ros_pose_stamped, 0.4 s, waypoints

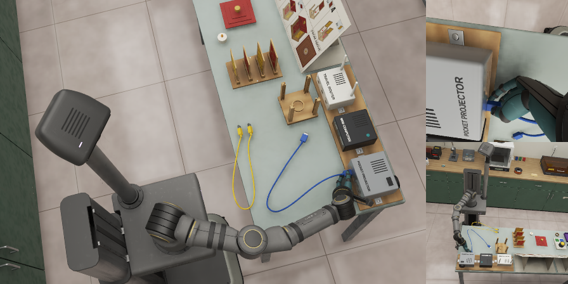R 688 51 40, 59 78 -22, -29 -5 -96, 4, tips 6 32 102, 21 47 105, 0 51 105. Base. Camera 234 -358 1705, 2 37 -93, 97 -24 -8
pose: {position: {x: 0.6877, y: 0.0509, z: 0.0399}, orientation: {x: -0.712, y: 0.319, z: -0.138, w: 0.610}}
gripper: {position: 0.0039}
thumb: {thumb_x: 0.0059, thumb_y: 0.0325, thumb_z: 0.1023}
index: {index_x: 0.0214, index_y: 0.0473, index_z: 0.1052}
middle: {middle_x: 0.0001, middle_y: 0.0507, middle_z: 0.1052}
base: {forward: 0.0000, left: 0.0000, turn_left: 0.000}

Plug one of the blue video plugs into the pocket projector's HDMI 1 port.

pose: {position: {x: 0.6858, y: 0.0532, z: 0.0415}, orientation: {x: -0.709, y: 0.313, z: -0.150, w: 0.615}}
gripper: {position: 0.0000}
thumb: {thumb_x: 0.0151, thumb_y: 0.0553, thumb_z: 0.0913}
index: {index_x: 0.0175, index_y: 0.0344, index_z: 0.0999}
middle: {middle_x: 0.0039, middle_y: 0.0351, middle_z: 0.0973}
base: {forward: 0.0001, left: -0.0001, turn_left: 0.000}
